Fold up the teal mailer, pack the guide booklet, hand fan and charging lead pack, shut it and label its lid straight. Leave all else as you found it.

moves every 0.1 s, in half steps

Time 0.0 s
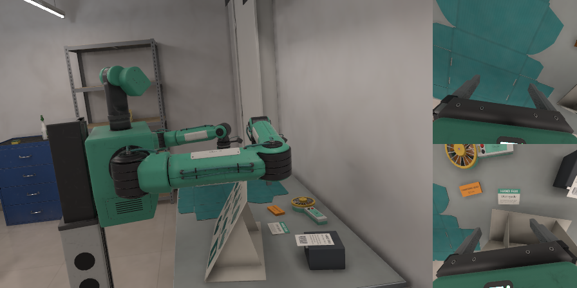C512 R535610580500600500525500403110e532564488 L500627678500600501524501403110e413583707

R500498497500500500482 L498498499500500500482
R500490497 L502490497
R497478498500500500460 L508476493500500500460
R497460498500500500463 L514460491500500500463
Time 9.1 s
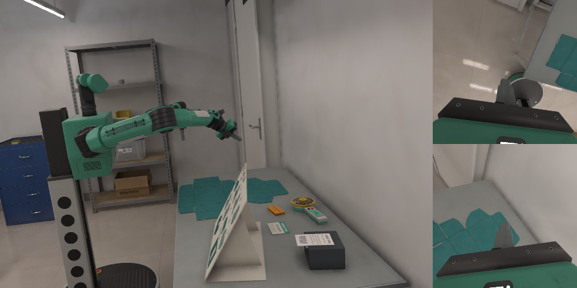C512 R524593699567566533573449454000e439542602 L435607818501600501520500402000e353578854

R482546334506580562500e483500460
R464540351506572559500e483502462
R451530368504566555500e484504465
R445522386503558550500e484502468
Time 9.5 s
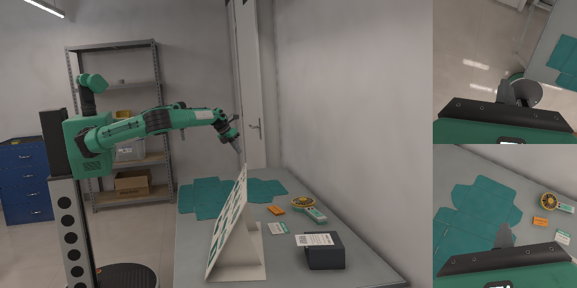C512 R519602671547588509557477421000e435542592 L435607818500600501520500402000e353578854

R442512401504552545500
R444502415504546541500
R448496429504540535500
R453492442503534530500
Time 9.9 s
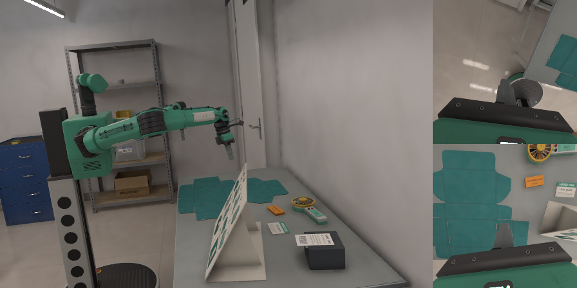C512 R506604650516599499526495403000e431543585 L435607818500600501520500402000e353578854

R460490453504530525500 L498498499
R469488462503524520500
R478492473502516514500
R486494485501508508500
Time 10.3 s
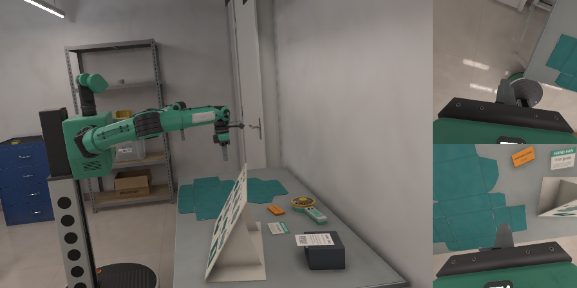C512 R500602642501600500509500400000e429543581 L435607818500600501520500402000e353578854

hold
hold
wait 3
R497498500
hold
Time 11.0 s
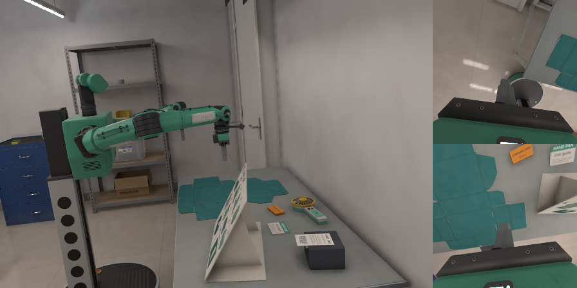C512 R499602641500600500508500400000e428543580 L435607818500600501520500402000e353578854

hold
hold
R497502500 L498502499
R497512500e504514505 L498512499e504516498
R498528499e504530505 L498528499e504532498
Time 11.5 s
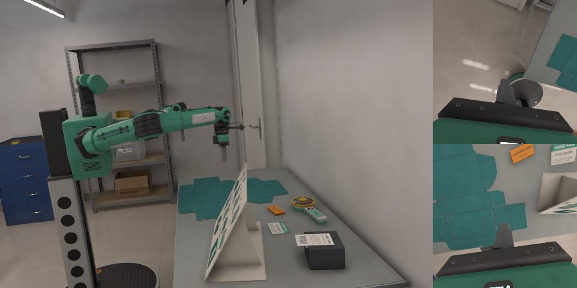C512 R499603641500600500508500400000e429544581 L435608818501600501520500402000e353579854

R498542499e502542504 L498542499e504542498
R498552499e503548502 L498550499e503546500
R498546499e503548502 L498546499e503546500
R498542499e503546502 L498542499e504544498
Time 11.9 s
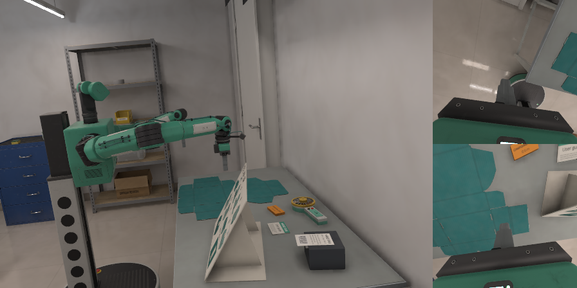C512 R499614641500600500508500400000e429554580 L435619818500600501520501402000e353588854

R497536500e504540505 L498536499e504540498
R497536500e504538505 L498534499e504540498
R498534499e504538505 L497534500e504538498
R498532499e502538504 L497534500e504538498
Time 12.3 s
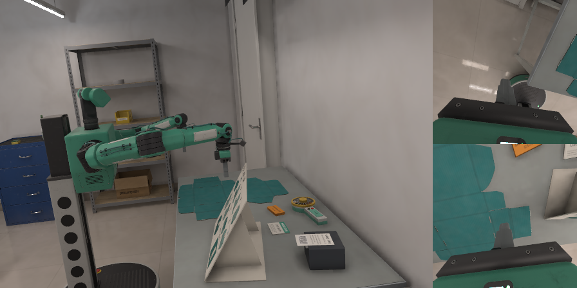C512 R499623641500600500508500400000e429562580 L435627818500600501520501402000e353597854

R498534499e502540504 L498536499e506540499
R498536499e502542504 L498534499e507542498
R498530499e502538504 L498528499e507542498
R498516499e502524504 L498516499e507526498
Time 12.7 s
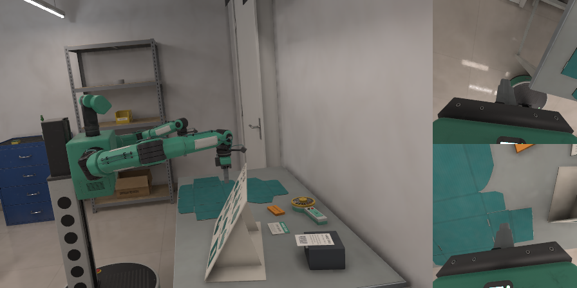C512 R499630641500600500508500400000e429570580 L435634818501600501520500402000e353605854

hold
hold
hold
hold
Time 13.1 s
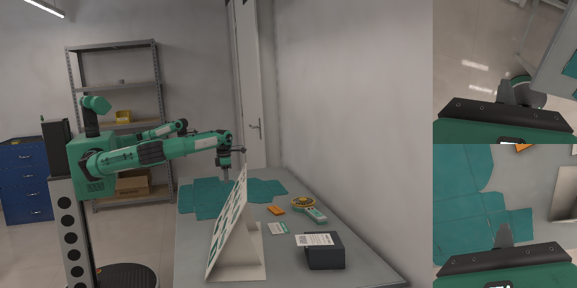C512 R499630641500600500508500400000e428571581 L435635818501600501520500402000e353606854

R500502500 L501500496
R504514501 L513498482
R513532500 L529498462500502500500e542494487
R521554496 L548498439500504500500e569492474
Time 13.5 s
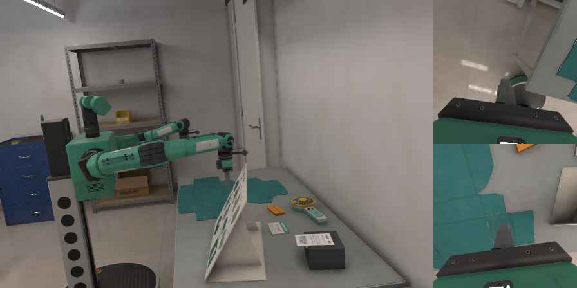C512 R501634641500600500508500400000e429573581 L439635813500600501519500402000e358606853

R526570492 L564498421500504500500e586484465
R527578490501500498500 L570498413500504500500e596480455
R523576490 L570498413500504500500e593488450
R517560490 L568498413500504500500e590496443
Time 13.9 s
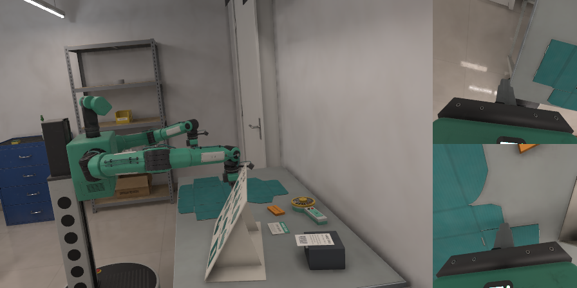C512 R507650640500600500508500400000e433579584 L455635795500600501516501401000e376603844

R512542494 L569498412498506499500e588480439
R505522496 L570498413e584478435
L569496414500504497500e580484430
L568498413501504498500e579490422
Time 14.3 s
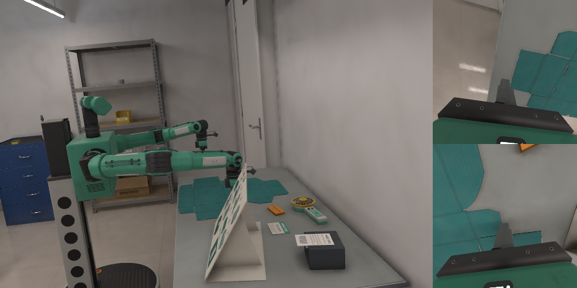C512 R508655639500600500508500400000e434582585 L470635777500600500512501401000e394599831

L570500413500504500500
L572500414498504499500
L571502416498506499500
L570514420
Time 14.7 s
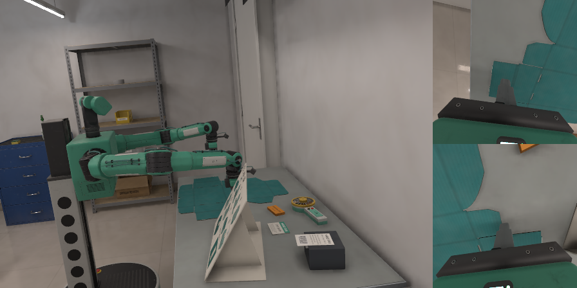C512 R508655639500600500508500400000e434582585 L486635759499600500509500400000e409597812

L570532430500504497500
L561562458
L548582486
L531580506e511530468
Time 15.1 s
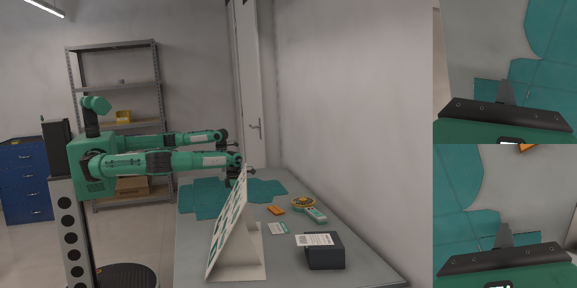C512 R508655639500600500508500400000e434582585 L497646751499600500508500400000e417601796

L519560512
L507530510
L499510504
L498500503500500500500
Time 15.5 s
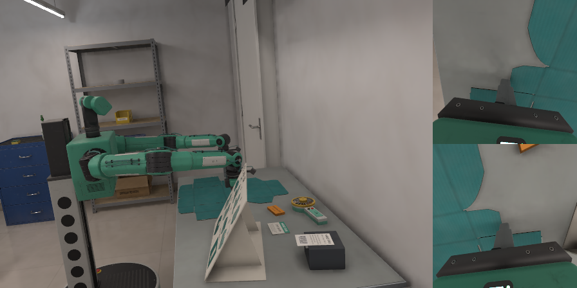C512 R508655639500600500508500400000e433582585 L500655752500600500508500400000e417604795

hold
hold
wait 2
L498500503
R498496503 L496500505
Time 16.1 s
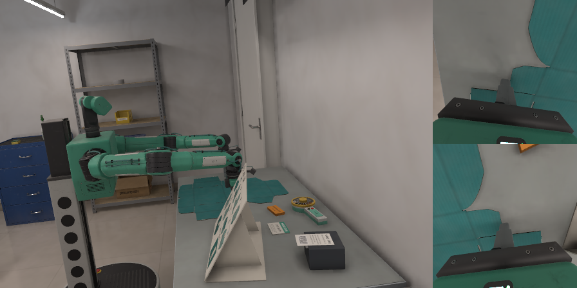C512 R508655639500600500508500400000e433582585 L500655753500600500508500400000e417604794

L496498505
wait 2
R499498502
L497500500
R498502499 L496504502
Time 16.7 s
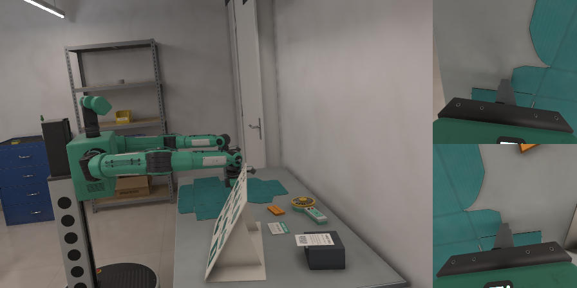C512 R508655639500600500508500400000e434582585 L500655753500600500508500400000e417604795

R495504496 L496506502
R496506495 L497506500
R496506495 L497506500
R496506495 L497508500
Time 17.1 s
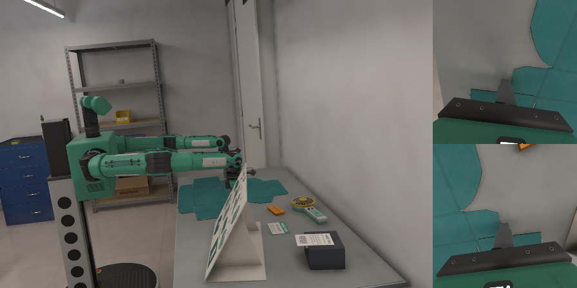C512 R508656638500600500508500400000e433583584 L500657753500600500508500400000e417605795

R496506495 L496508502
R498506496 L496506502
R498506496 L498506503
R497506498 L497506500
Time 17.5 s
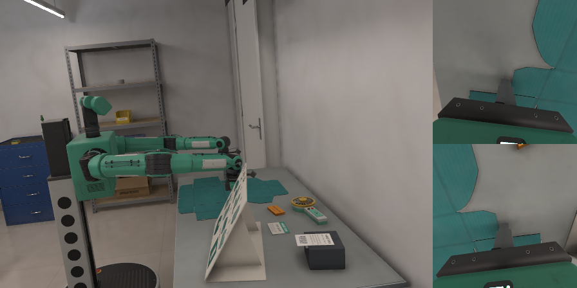C512 R508658637500600500508500400000e433583584 L500658753500600500508500400000e417606795

R497506500 L497508500
R497506500 L497506500
R499506502 L499506502
R499504502 L497506500
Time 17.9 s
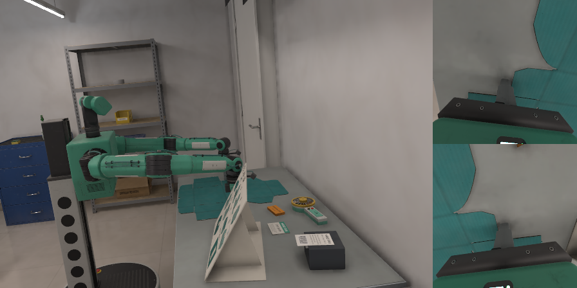C512 R508660637500600500508500400000e433584584 L500660753500600500508500400000e417607795

R497496500 L497498500
R497494500
hold
hold
hold
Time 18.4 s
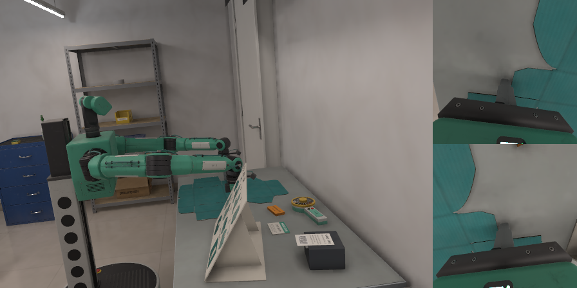C512 R508660637500600500508500400000e433584584 L500660753500600500507501400000e417607795

L498498503
hold
R498498503
R498500503
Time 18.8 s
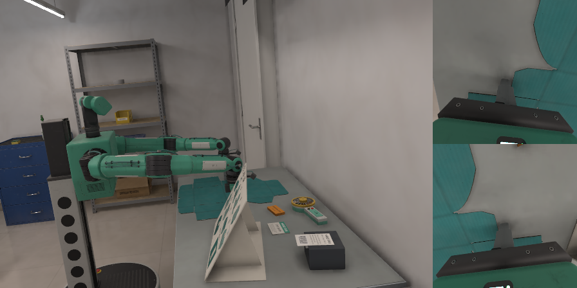C512 R508660637500600500508500400000e433584584 L500660753500600500508500400000e416607795

R499502502
R497504500
R497502500
R497498500
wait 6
R498496503 L497498500
L497498498498500499500
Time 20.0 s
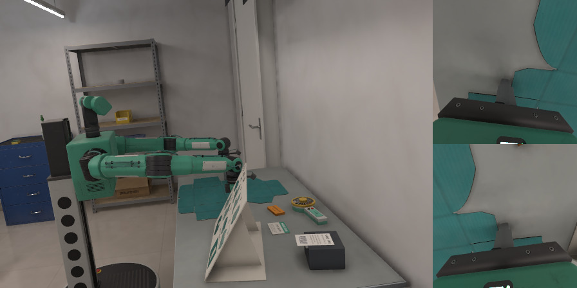C512 R508661637500600500508500400000e433585584 L500660753500600500508500400000e416607795

R498496506 L498498496
R497498508 L498498496
R497498510 L498498493
R498498509 L498498493
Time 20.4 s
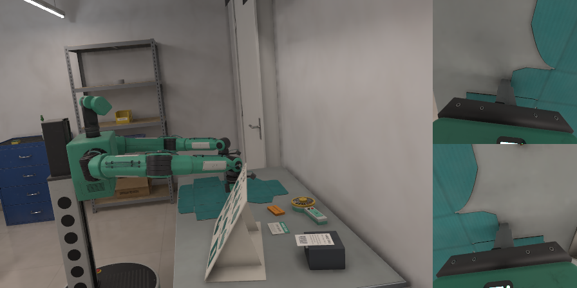C512 R508661638500600500508500400000e434585584 L500660752500600500508500400000e417607794

R498496509 L499498494
R497496508 L498498496
R497496510 L498498493
R497498500500500500500 L497498500
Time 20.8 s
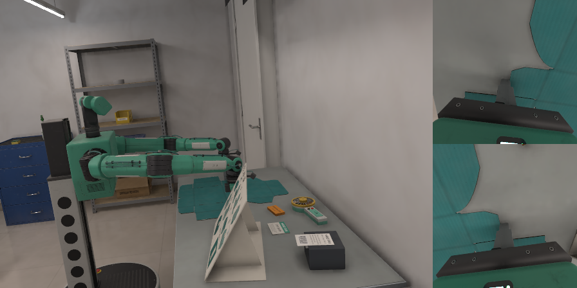C512 R508660639500600500507500400000e434585585 L500660751500600500508500400000e417607794

hold
hold
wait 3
R498496503 L497496500
R496494505 L497494498
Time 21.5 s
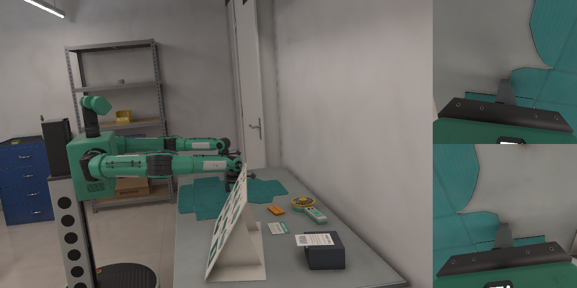C512 R508661638500600500507500400000e434585585 L500660751500600500508500400000e417607794

R497486508 L497486498
R497474508 L496474495
R496454515 L497454488
R496438525 L497440478
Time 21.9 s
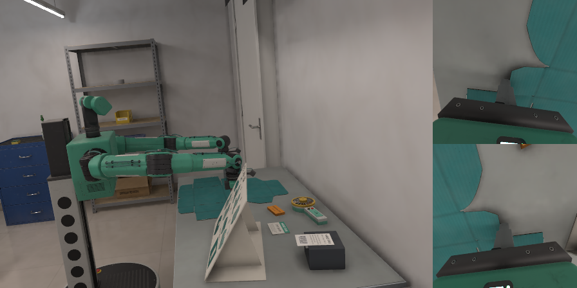C512 R508656639500600499507499400000e434583585 L500655750500600500508500400000e417605794

R493436540 L500436463
R493444552 L502446451
R493464562e518480539 L501464438
R493484570 L502486431
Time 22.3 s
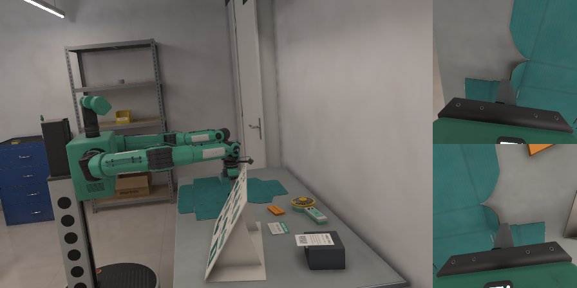C512 R507645648500600500507499400000e435578589 L500643742500600500508500400000e420599787

R494502575 L502506427
R493514570 L503516430
R493526562 L501526438e511506446
R492538554 L500540447
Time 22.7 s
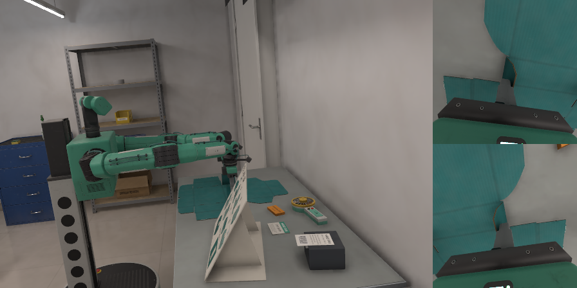C512 R506647662500600500507500400000e440579598 L501647727500600500508500400000e422600776

R494554538 L499554464
R498558523e514528525 L498560479
R499540512e508518516 L499540494500500500500
Re504506511
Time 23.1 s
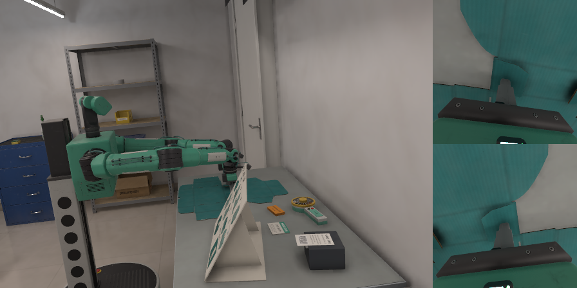C512 R506658668500600500507500400000e442583602 L502658722500600500507500400000e423605771

R497498500
hold
hold
L497498500
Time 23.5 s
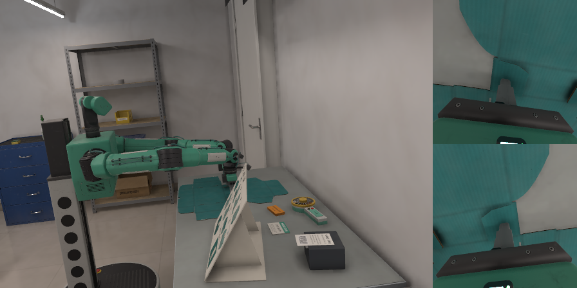C512 R505658668500600500507500400000e442583602 L502658722500600500507500400000e423605771

hold
R498498499 L497498498
hold
hold
hold
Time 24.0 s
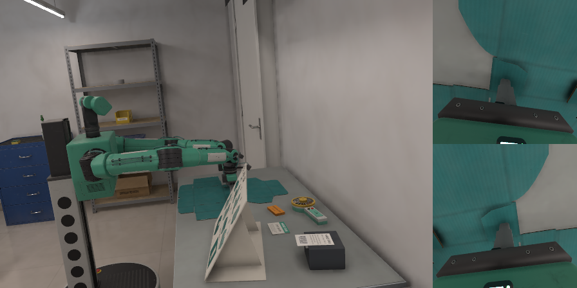C512 R506658668500600500507500400000e442583602 L502658721500600500507500400000e423605771

R496478502 L496476502
R496454502 L495450504
R493424502 L490418503500502500500
R485412504498500499520 L483404502500506500500
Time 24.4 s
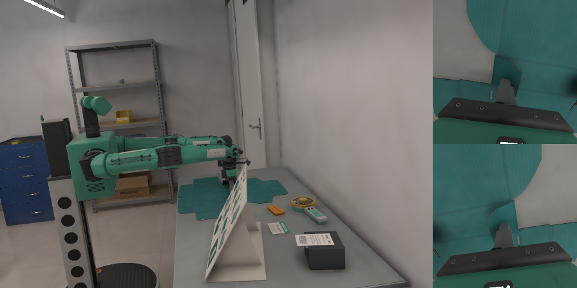C512 R505652668500600500507500400000e441580601 L501651721500600500507500400000e423601772

R462426514500500493500e488460486 L461416508500520500500e498462533
R439458524501500486537 L439446514500536500500
R424496531502500481500 L426480519500548500500
R422526531501500478522 L421500518499552502500
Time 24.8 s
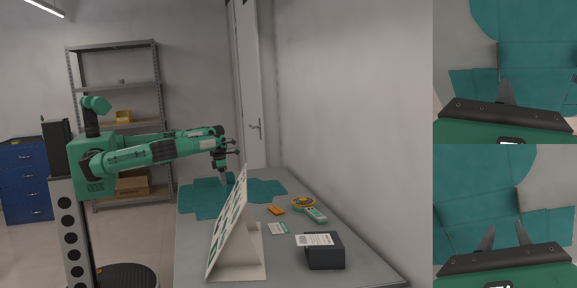C512 R494640672510600500507500400045e437573595 L490636723501600500484500401000e421597784

R432556524500500483500 L420510517499552502500
R446572515501500488507e500522490 L420512517499554502500
R465568506500500493500e502522494 L420512517500554500500
R477552500501500496500e502520497 L418512519500554500500
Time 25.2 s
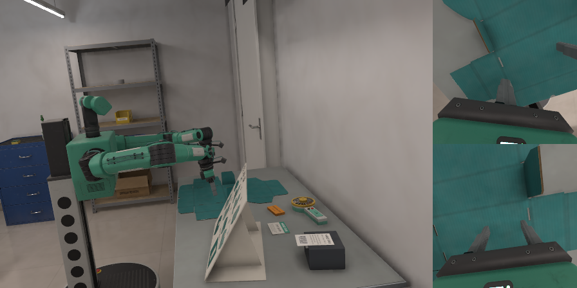C512 R483654675520598501507499400070e437576592 L474638727501600500448500415000e416601797

R488534499 L417514518499554502500e475512554
R494522501 L418514516499552502500
R499516502 L417516510500552500500
R499512502 L413522502502554501500
